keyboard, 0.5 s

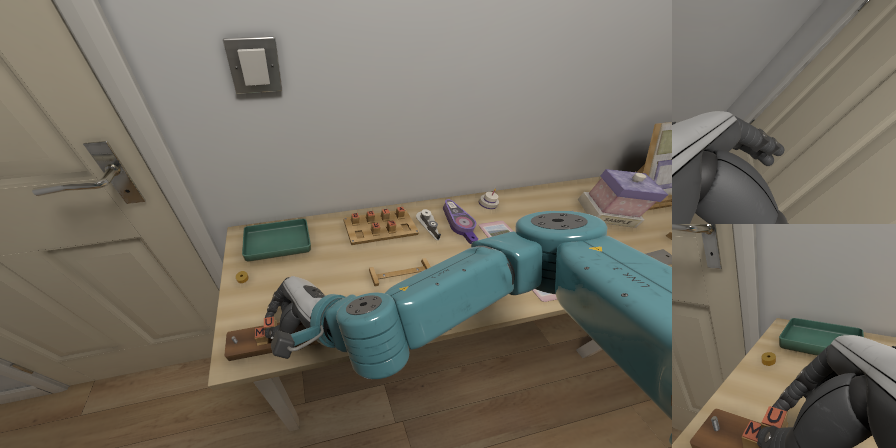R -110 432 203, -62 78 -11, -18 0 98, 5, tips 15 32 124, 16 60 125, 7 45 63. L -474 -42 121, -13 10 99, 99 -10 14, 96, tips 15 12 123, 21 -106 124, 4 -106 125. Base. Head -11 44. Camera 502, 0 70 71, 100 0 0

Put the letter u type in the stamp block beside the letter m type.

R> a1 f23 w1 x5
